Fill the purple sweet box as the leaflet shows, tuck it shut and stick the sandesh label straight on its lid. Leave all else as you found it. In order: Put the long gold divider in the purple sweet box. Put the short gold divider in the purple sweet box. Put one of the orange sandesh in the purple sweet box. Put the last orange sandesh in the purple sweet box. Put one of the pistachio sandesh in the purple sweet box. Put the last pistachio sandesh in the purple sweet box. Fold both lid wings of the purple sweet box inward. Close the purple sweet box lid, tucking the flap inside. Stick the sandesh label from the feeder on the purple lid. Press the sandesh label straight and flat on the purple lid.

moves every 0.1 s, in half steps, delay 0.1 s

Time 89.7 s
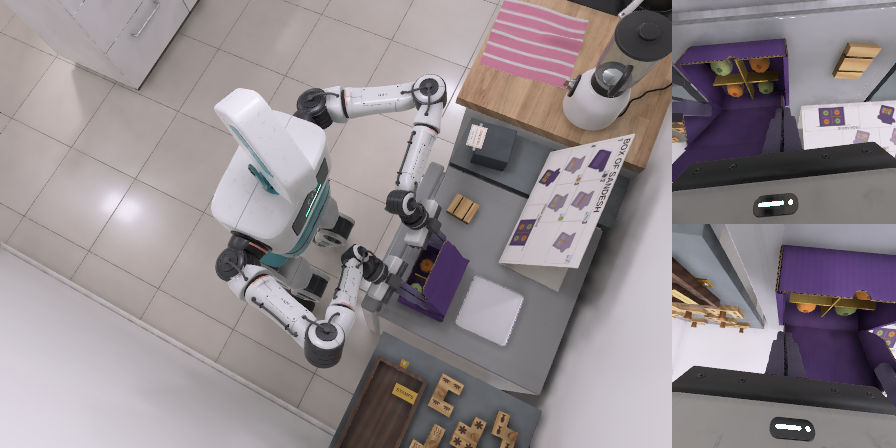C573 R538857293575551458551497586002e471779263 L553849333551582475540503592002e539786421

R493514503491500484500e516554503 L489514506491500482500
R494514501491498484500 L489514504491500482500
R496514501491498484500e513546508 L491514505493502483500
R496512501490498486500e507554505 L491516505493504483500
R496512501490498488500e506548503 L493514505494504485500
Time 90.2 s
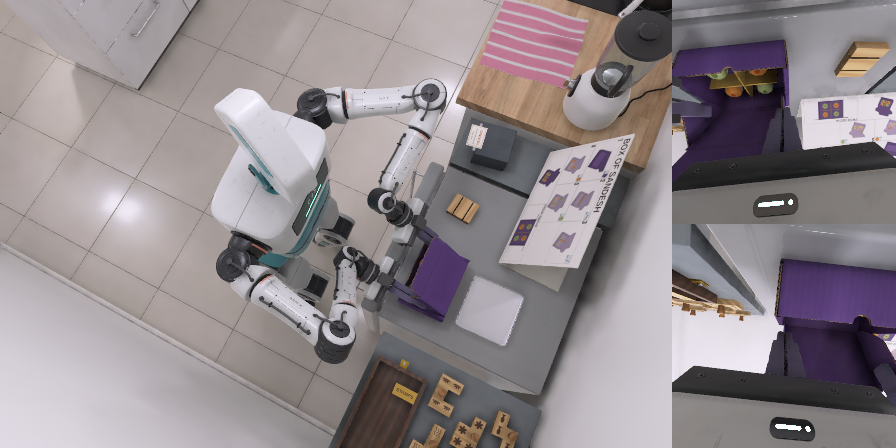C573 R536861294584531455549496587002e476792265 L550853335566567467542503591002e540791421

R496510501493498491500 L493510503496502489500
Re500518500
hold
R500502500500500502500
L500500500500500500500
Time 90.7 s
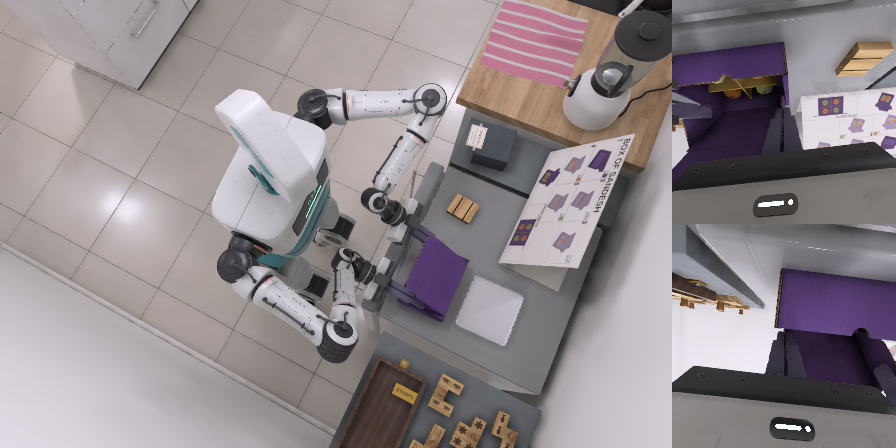C573 R535862294586524454548497588002e477800266 L549855335571561465543503590002e540794420

hold
hold
L500500500500500500512
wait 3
L498498502e500494498
L487490506e500486498
